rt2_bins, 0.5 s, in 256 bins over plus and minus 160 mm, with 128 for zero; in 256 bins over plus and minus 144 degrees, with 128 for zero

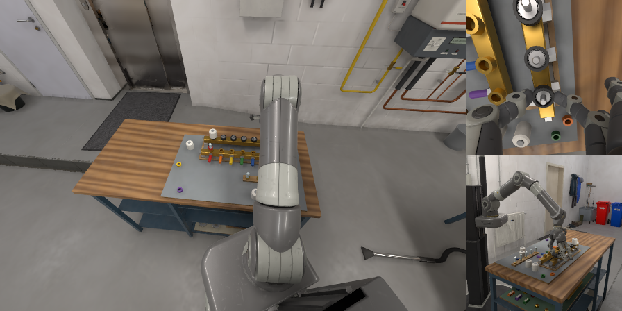R 635 -333 100, 1 0 -100, 77 -64 0, 29, tips 0 -29 175, 30 101 173, 0 24 177, -30 102 173. Base. Head -22 51. Camera 11 127 862, 59 -24 -77, -38 -92 0

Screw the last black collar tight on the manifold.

0 128 128 128 128 128 96 200 128 118 130 128 131 127 128 140 132 128 132 126 128 128 128 128 128
